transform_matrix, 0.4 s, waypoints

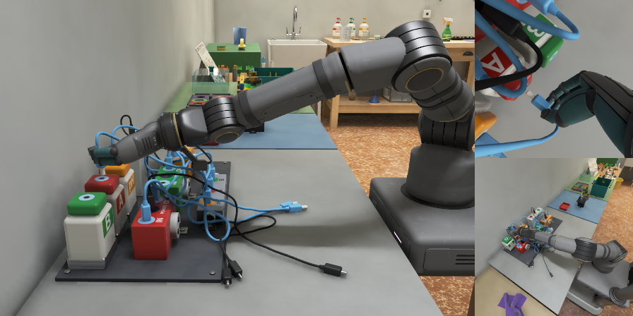R 712 138 170, 83 -51 -21, 51 86 -7, 7, tips 13 29 104, 17 50 105, 3 46 104. Base. Camera 476 863 415, 0 -94 -33, -100 0 0
matrix: -0.214 0.508 0.834 0.712 0.053 0.859 -0.510 0.138 -0.975 -0.065 -0.210 0.170; gripper: 0.007; thumb: 0.013 0.029 0.104; index: 0.017 0.050 0.105; middle: 0.003 0.046 0.104
base: 0.000 0.000 0.000

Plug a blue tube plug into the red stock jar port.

matrix: -0.197 0.510 0.838 0.712 0.026 0.857 -0.515 0.138 -0.980 -0.079 -0.182 0.157; gripper: 0.000; thumb: 0.014 0.044 0.099; index: 0.017 0.040 0.101; middle: 0.004 0.043 0.103
